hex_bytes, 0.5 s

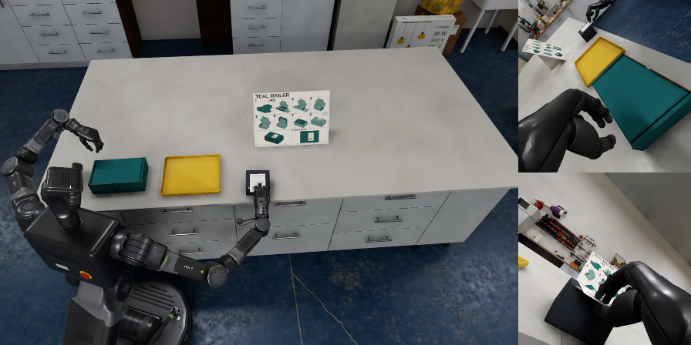R -3 1387 1070, -1 53 85, -1 -85 53, 4, tips 15 37 124, 24 56 126, 6 55 126, -10 40 66, -22 39 60. L -827 1303 1262, -1 100 0, -100 -1 8, 18, tips 15 -30 125, 24 -63 125, 6 -63 125, -10 -40 66, -22 -39 59. Base. Camera 1466, 0 76 65, 100 0 0

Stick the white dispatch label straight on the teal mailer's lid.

800800800800800800FFA80E8967BF7EE7C37DA7F57C27D08008007DB80A7FF7DA800800800800800800D1D800800800800800800800800800800800800800800800800800800
